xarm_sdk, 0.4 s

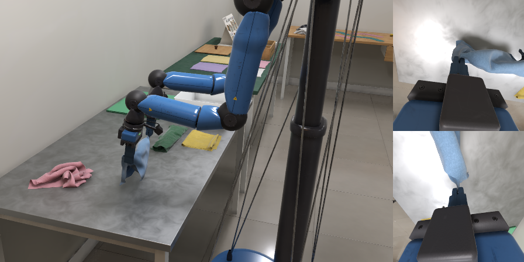R 494 -2 940, 13 6 -99, 99 8 14, 2. L 469 245 936, 15 -1 -99, 12 -99 3, 2. Base. Camera -127 1472 1612, 26 -89 -38, -96 -29 4
right.set_servo_cartesian([493.8, -2.0, 940.4, 172.1, -2.6, 95.2])
right.set_gripper_position(22)
left.set_servo_cartesian([468.8, 245.1, 936.4, 178.2, -8.7, 7.2])
left.set_gripper_position(19)
base.move(0.0, 0.0, 0.0)

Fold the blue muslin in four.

right.set_servo_cartesian([477.5, -8.4, 989.5, 167.6, -5.5, 91.4])
right.set_gripper_position(50)
left.set_servo_cartesian([471.9, 242.3, 987.3, 177.6, -13.5, 2.1])
left.set_gripper_position(0)
base.move(0.0, -0.1, 0.0)
